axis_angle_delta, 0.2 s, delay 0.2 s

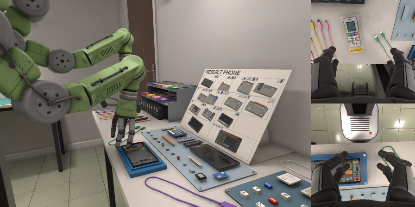R 325 -4 43, -24 6 -97, 1 100 6, 72, tips 18 -44 146, 18 44 146, -18 44 146, -18 -44 147. L 431 289 173, 0 0 -100, 0 -100 0, 126, tips 18 74 147, 18 -74 147, -18 -74 147, -18 74 147. Base. Camera 207 -693 303, 34 92 -19, 93 -36 -5

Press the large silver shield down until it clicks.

right position: -0.1 0.0 -1.2; rotation: 0.86 0.50 -0.09 1.8; gripper: 7.2; thumb: 0.0 0.0 0.0; index: 0.0 0.0 0.0; middle: 0.0 0.0 0.0; ring: 0.0 0.0 0.0
left position: 0.0 0.0 0.0
base: 0.0 0.0 0.0
